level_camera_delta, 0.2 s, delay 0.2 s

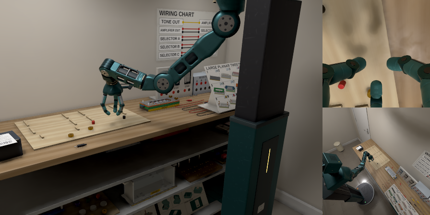R -230 413 1262, 0 100 0, -6 0 -100, 36, tips 0 -26 153, 23 13 152, -23 13 152. Base. Camera 503, 1 29 96, 100 -2 0

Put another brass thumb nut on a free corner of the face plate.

R499501502500500500501i500500500m500500500 B547502562
